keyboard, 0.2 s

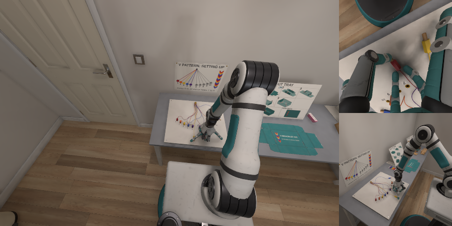R 270 865 404, 1 99 -11, -8 11 99, 38, tips 0 -27 147, 112 -37 130, 16 22 146, -16 22 147, -112 -37 129. Base. Camera 1703, 0 81 59, 100 0 0

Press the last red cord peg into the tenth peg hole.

> d1 f3 s1 x4 thumb 0 4 0 middle -2 -2 0 ring 2 -3 1
